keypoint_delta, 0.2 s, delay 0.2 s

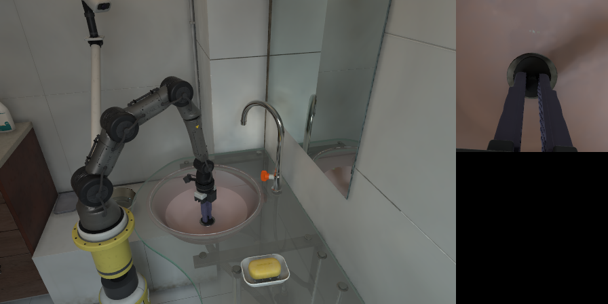R -98 816 907, -1 100 -1, 61 1 79, 13. Camera 1516, -1 50 86, 100 2 0

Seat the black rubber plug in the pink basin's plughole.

R500501500490500487510500514
